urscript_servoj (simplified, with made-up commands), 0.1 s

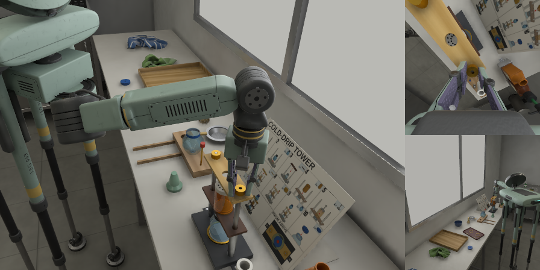R joints 49 119 -86 70 -64 102 104, 789 -101 275, 1 0 -100, 98 17 1, 23. Torso joints 611. Base. Camera 903 -628 785, -31 76 -57, 92 40 4
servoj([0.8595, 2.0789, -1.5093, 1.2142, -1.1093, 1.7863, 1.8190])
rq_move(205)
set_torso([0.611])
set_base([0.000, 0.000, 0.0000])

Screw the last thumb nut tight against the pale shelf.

servoj([0.8580, 2.0706, -1.5000, 1.2105, -1.1152, 1.8025, 2.3132])
rq_move(220)
set_base([0.000, 0.000, 0.0002])
